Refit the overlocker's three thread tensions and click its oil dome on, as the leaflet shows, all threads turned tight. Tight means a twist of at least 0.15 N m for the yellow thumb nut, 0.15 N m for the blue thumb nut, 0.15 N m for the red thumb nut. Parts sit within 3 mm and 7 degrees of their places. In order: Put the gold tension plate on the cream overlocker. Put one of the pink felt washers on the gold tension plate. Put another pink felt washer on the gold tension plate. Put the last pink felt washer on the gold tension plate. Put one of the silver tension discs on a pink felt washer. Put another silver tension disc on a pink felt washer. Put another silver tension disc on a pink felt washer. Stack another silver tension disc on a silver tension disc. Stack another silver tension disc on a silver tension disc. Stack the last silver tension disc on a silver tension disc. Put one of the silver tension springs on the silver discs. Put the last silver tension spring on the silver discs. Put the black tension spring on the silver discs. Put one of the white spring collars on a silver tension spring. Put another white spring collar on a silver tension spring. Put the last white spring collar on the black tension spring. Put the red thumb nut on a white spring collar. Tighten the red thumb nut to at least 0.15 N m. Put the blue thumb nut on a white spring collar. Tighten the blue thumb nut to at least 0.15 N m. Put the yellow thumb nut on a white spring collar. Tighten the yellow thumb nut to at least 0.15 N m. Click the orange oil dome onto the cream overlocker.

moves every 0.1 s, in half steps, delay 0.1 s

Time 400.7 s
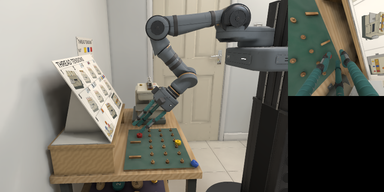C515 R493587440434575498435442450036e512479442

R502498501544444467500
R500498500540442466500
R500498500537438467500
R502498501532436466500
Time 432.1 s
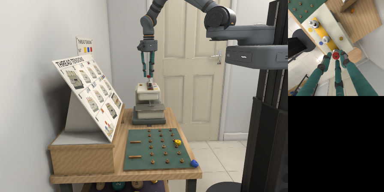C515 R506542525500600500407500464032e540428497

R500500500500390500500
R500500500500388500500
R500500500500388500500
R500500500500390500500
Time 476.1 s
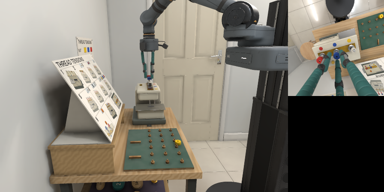C515 R506541509500600500563500423032e545438475

R500502500499392502500
R501500498500392500500
R500500500500394500500
R498500499500394500500
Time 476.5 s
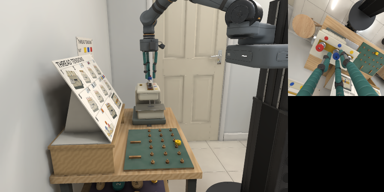C515 R506541509500600500600500492032e545440475

R500500500500394500500e504508493
R502500501499394502500
R502498501499394502500
R500498500499394502500e503510495
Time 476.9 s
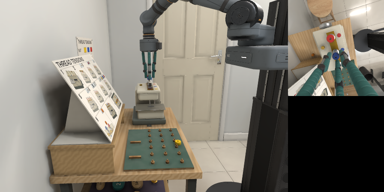C515 R506541509500600500576500565032e546441474

R498500499500394500500
R500502500500394500500
R500500500500394500500
R502500501499396502500
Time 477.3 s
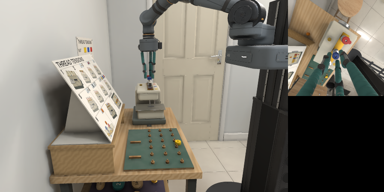C515 R506541509501600500506500600032e546443473

R500500500499396502500
R500500500499394502500
R498500499499394502500
R500500500500408500485e507520497
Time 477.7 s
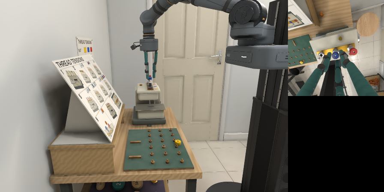C515 R506541509500600500433500574032e547443473

R502500501500482500500
R500500500500562500500
R499500504503600499500
R502500504501608498500
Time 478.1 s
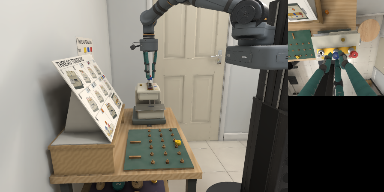C515 R506541508500600500451500587025e547444473

R502500504500610500500e498492503
R502500504501608498490
R502500504501608498500
R502500504501608498500e499492502
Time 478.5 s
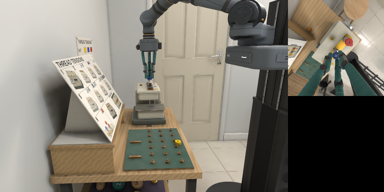C515 R506541509500600500529500596024e546442474

R502500504501606498500
R502500504501606498500
R502500504501608498500
R502500504502608497500e494498501
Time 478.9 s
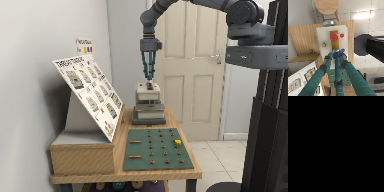C515 R506541509499600500589501546024e546440474

R502498504502606497500
R502498504501606498500
R502500504501608498500
R502498504501608498500e499496502
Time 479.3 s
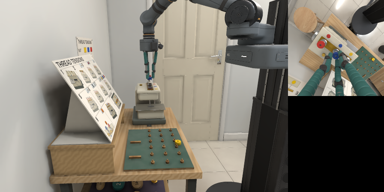C515 R506541509500600500595500470024e545439474

R502498504501608498500
R502498504501610498500
R502500504501612498500
R502500504500610500500e499498504
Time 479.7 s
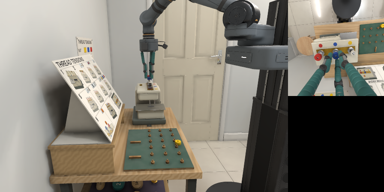C515 R505541509500600500546500411025e544438475

R502500504500610500500
R502500504503604499500
R502500504503566499500
R502500504500526500500
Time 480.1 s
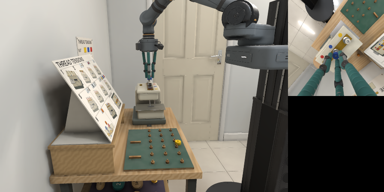C515 R505541509500600501482501402024e544437475

hold
hold
R502498504500502500511
hold
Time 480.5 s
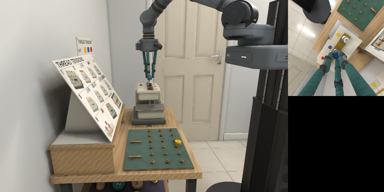C515 R506541509500600500480500402025e544437475

hold
R500500500
R498490499
R498470499
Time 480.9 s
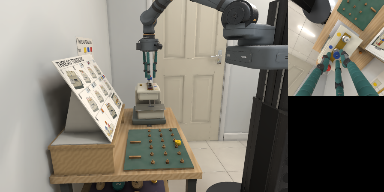C515 R506540509500600500479500402035e545436475

R509464480497496493500
R526480443492488480500
R536494415489482473500e481502468
R537500407486480474500
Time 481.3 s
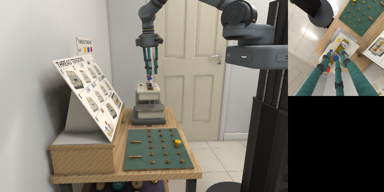C515 R510535499511599496486498401035e544433471

R538500408486480478500
R539502410487480484500
R538506408486480488500
R536512408486482493500
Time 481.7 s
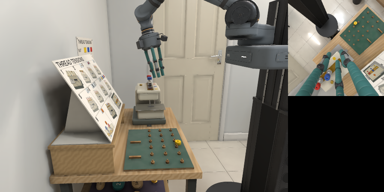C515 R518536479524596490500489401035e543432462

R535524413487482498500
R530534419489482502500
R528542423491482506500
R527550424496482509500e523512452
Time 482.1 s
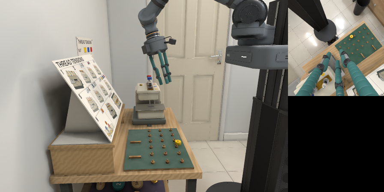C515 R525543461525596486514482403035e545431453

R526556426498480513500
R525558428500480517500
R520552439502484518500
R515542452504488515500
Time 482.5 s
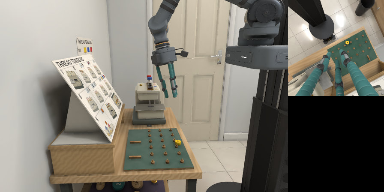C515 R530555446516598489529484406035e551434443

R512534460505488513500
R510530463505490513500e597564457
R509524472505492511500e613578465
hold
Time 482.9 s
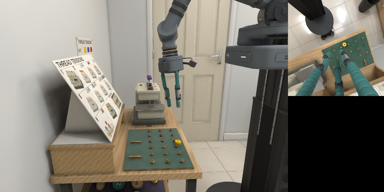C515 R532561438508599492537490408035e562442435

hold
hold
R496504499
hold
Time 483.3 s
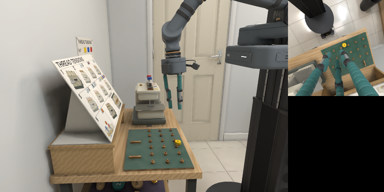C515 R532562438507600493538491408035e567445435

R503498499502500501500
hold
R498500499
R501502496498498499500
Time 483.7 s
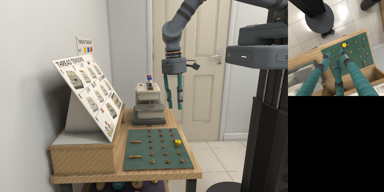C515 R532562438507600494538492408035e567445435

R501502488497496501500
R498502482494494501500
R497504472493492500500
R497506462490490500500e490498490
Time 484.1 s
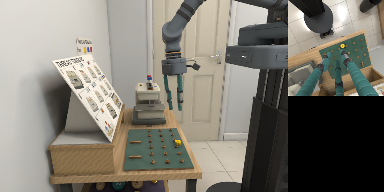C515 R532563434507599491542489410035e567445434

R498508453486486503500e487496491
R497508447485484504500e485500490
R496506442485482504500e486500485
R493506435482482505500e486502485
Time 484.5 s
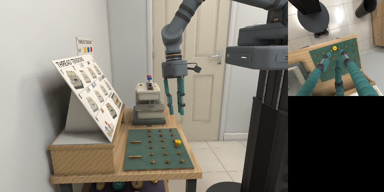C515 R532564422506598482552481417035e563445431

R494508431481480507500e484502484
R492506429481478511500e481504485
R489506430481478511500e484502484
R489506430482478512500
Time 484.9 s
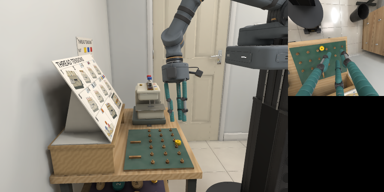C515 R530566407504595470566475429035e560446427

R489506434483478515500e473502482
R491506438484478516500e466494482
R487508445489478517500
R489510449490476518500
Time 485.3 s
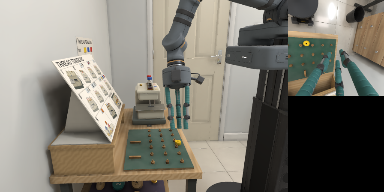C515 R527568394500592461580477444035e555446422

R495510458493478517500
R495512468496478517500
R494516477500480517500
R497518486504480515500
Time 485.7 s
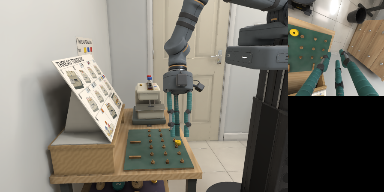C515 R526571386496591459590486459035e558451418

R502520497508484513500
R503522509510488510500
R503524521513496506500
R502522533516504501500
